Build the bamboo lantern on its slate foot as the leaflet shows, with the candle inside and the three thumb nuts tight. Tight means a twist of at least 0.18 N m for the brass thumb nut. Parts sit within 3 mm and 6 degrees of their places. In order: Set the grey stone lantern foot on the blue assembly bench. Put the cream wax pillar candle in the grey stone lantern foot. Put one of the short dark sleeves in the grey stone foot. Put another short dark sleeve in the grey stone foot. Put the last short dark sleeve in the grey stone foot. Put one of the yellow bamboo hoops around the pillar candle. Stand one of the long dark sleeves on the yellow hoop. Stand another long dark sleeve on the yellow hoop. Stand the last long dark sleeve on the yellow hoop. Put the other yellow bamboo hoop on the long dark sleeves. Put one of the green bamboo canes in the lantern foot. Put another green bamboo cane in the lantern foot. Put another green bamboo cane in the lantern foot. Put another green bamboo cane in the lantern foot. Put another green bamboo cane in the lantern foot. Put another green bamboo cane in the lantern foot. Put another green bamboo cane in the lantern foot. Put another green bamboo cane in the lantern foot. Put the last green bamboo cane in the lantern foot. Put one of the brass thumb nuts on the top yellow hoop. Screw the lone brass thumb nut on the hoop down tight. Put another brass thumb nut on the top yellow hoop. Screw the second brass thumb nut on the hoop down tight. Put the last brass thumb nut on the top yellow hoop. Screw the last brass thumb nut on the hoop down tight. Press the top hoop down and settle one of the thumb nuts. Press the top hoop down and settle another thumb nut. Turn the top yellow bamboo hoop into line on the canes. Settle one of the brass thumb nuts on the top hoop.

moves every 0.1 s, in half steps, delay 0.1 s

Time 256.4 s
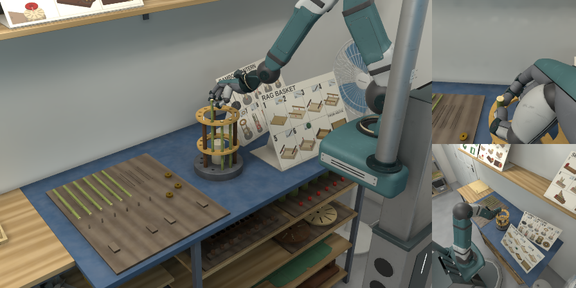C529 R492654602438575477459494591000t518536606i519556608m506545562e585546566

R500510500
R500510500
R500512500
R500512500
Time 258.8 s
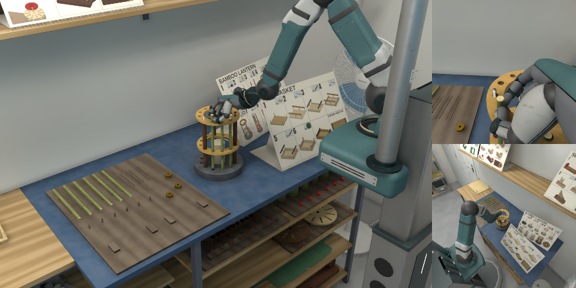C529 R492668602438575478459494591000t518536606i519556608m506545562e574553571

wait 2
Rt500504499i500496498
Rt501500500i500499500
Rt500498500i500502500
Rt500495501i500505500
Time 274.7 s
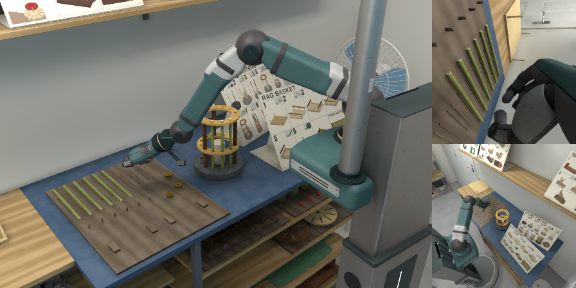C529 R425697577462570560414495450006t517532606i518562608m506543574e523587551

R459550474522482505500
R471546483514488503500
R486540491506494502500
R496524494502498502500
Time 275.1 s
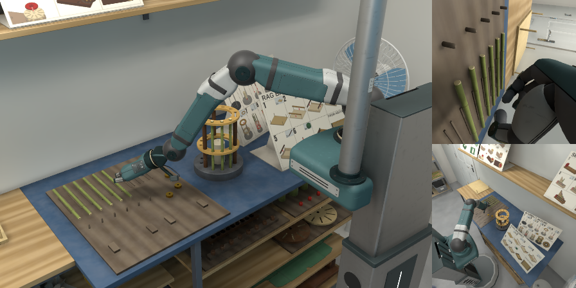C529 R417707573453561564420500440005t518532607i518562608m506543574e517601549

hold
hold
hold
R502516498
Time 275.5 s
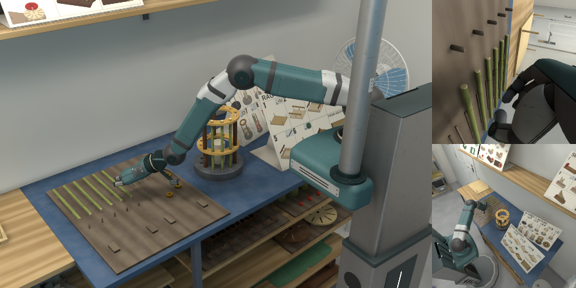C529 R417709572452560564420500440005t518532607i518562608m506543574e516604549

R502532498
R502542498
R502542500
R504536500
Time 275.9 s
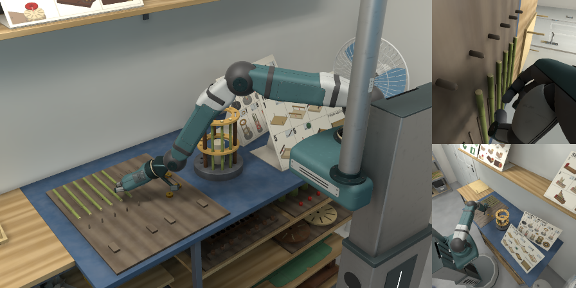C529 R417716572452560564420500440005t518532607i518562608m506543574e515609549

R502528500
R502518500
R500512500
R500506500
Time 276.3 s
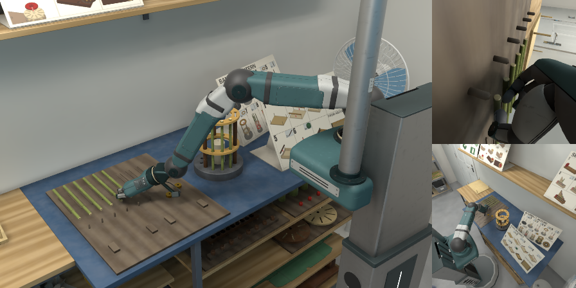C529 R417721572452560564420500440005t518532607i518562608m506543574e515614549

hold
Rt500504500i501495500
hold
Ri501495500
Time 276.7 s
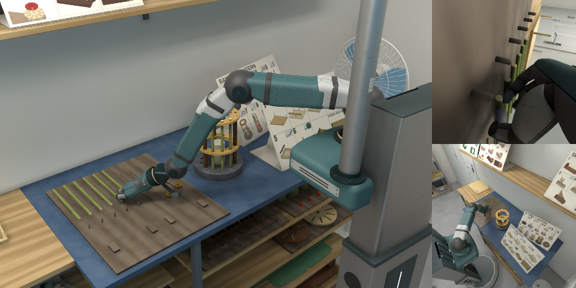C529 R417721572452560564420500440002t518534607i518560608m506543574e514615549

Rt500502500i500495500
Ri500495500
Rt500499500i500499500
Rt501504496i501495496m500500499
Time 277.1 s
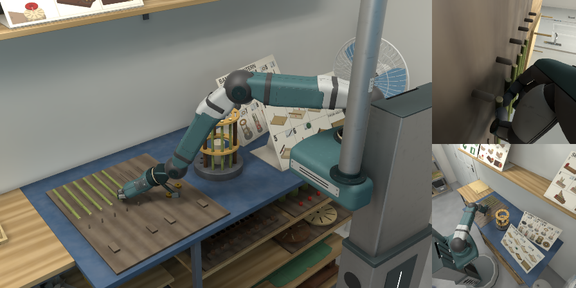C529 R417722572452560564420500440000t517536607i519555609m506543574e514615549

Rt501510493i502490493m500500497
Rt502515490i503486490
R504500496m500500497
R508500492t502513493i503487493m500500497
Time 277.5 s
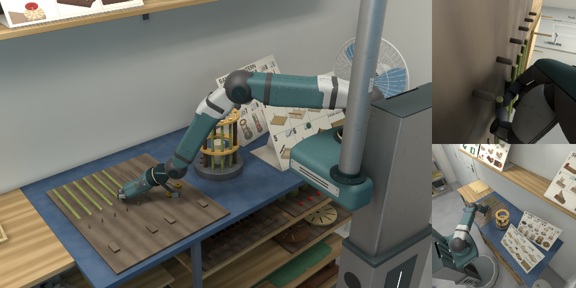C529 R417722572452560564420500440000t518536606i519555608m506544571e514615549

R511500487500498500500t501509496i501491496m500500497
R513500485t501508496i501492496m500500497
R513500487500498500500m500500497
R510500490t502509495i502492495m500500497
